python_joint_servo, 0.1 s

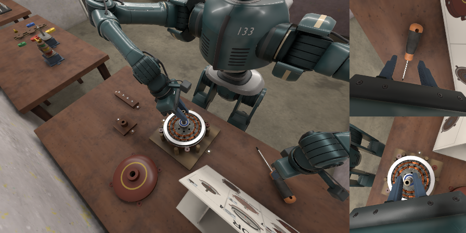R joints 109 29 -106 110 -56 60 -50, 355 6 160, -22 40 -89, 86 50 1, 24. L joints 120 86 -127 129 -92 89 97, 300 363 76, -10 6 -99, 81 -58 -12, 50. Torso joints 379. Base. Camera 604 220 623, -39 -41 -82, -64 77 -8
right.servo_j([1.897, 0.500, -1.842, 1.914, -0.972, 1.039, -0.881])
right.gripper.move(0.024)
left.servo_j([2.087, 1.500, -2.222, 2.249, -1.599, 1.558, 1.690])
left.gripper.move(0.050)
torso.move(0.379)
base.move(0.000, 0.000, 0.000)

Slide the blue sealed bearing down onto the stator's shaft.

right.servo_j([1.889, 0.500, -1.849, 1.920, -0.983, 1.028, -0.879])
